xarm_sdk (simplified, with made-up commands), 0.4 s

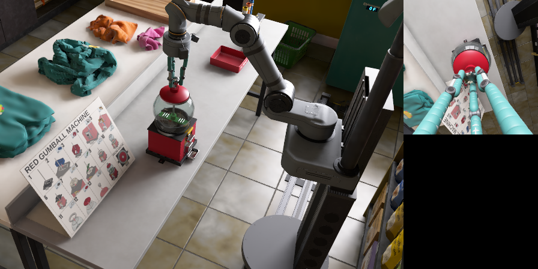R 618 -7 362, 0 0 -100, -99 -16 0, 32. Base. Camera 246 1312 1362, 13 -72 -68, -96 -25 8
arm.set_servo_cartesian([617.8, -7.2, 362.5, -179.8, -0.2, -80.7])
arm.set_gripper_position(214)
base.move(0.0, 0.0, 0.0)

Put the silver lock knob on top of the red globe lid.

arm.set_servo_cartesian([617.7, -7.3, 357.4, -179.7, -0.2, -80.7])
arm.set_gripper_position(144)
base.move(0.0, -0.3, 0.0)
